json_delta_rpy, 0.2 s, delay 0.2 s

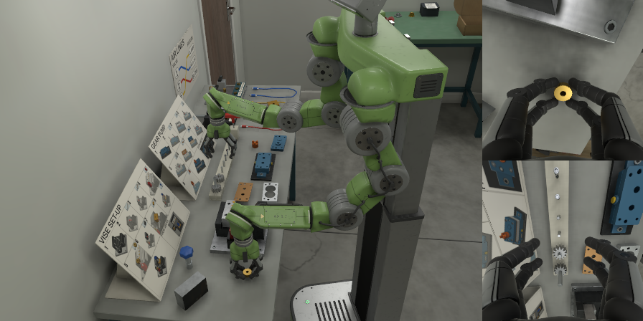R 463 -380 131, 0 0 -100, -97 25 1, 69, tips 19 -43 147, 18 43 147, -18 43 147, -18 -43 146. L 421 166 19, -1 0 -100, -100 4 1, 14, tips 18 16 145, 18 -14 144, -18 -14 144, -18 13 144. Base. Camera 448 1146 1196, -3 -81 -59, -99 9 -7

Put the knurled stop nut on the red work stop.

{"right": {"grip": 0.56}, "left": {"grip": 0.21}}
